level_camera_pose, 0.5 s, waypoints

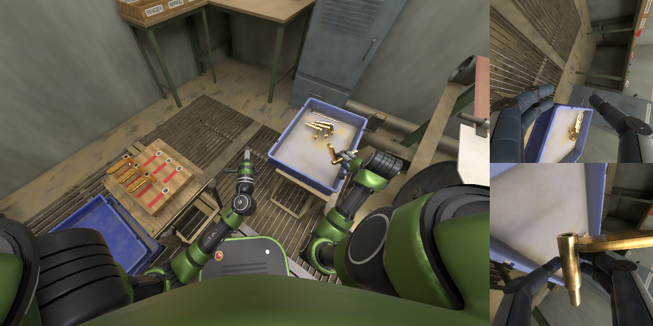R 434 617 405, -9 59 80, -47 -73 49, 21, tips 0 -21 146, 12 18 145, -12 18 146. L 5 610 403, 1 52 85, 8 -85 52, 51, tips 0 35 145, 12 -34 146, -12 -33 147. Base. Head -4 58. Camera 1284, 0 85 53, 100 0 0
R609654351491559580453427549021t500500500i500500500m500500500 L501653351501552585508415552051t500500500i500500500m500500500 B500500500 E500500

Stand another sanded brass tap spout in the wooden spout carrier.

R586649373461561569432430524006t500517493i500488496m500490496 L497651359485539591520411541051
